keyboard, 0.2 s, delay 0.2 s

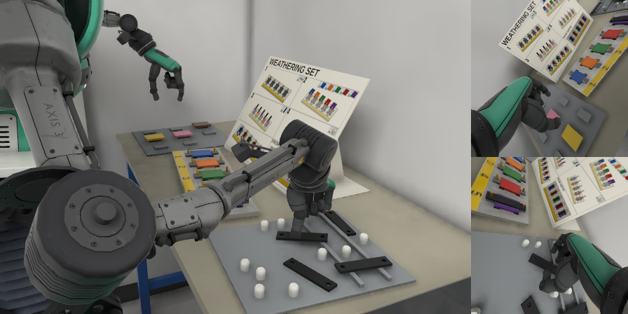R 116 382 651, 0 100 0, 26 0 96, 25, tips 16 19 106, 17 74 108, 6 43 74, -10 41 66, -21 39 59. L -194 258 1177, 0 100 0, -99 0 10, 35, tips 15 -12 124, 15 -81 126, 7 -43 74, -10 -40 66, -21 -39 60. Base. Camera 413, 0 35 94, 100 0 0

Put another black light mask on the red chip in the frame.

-
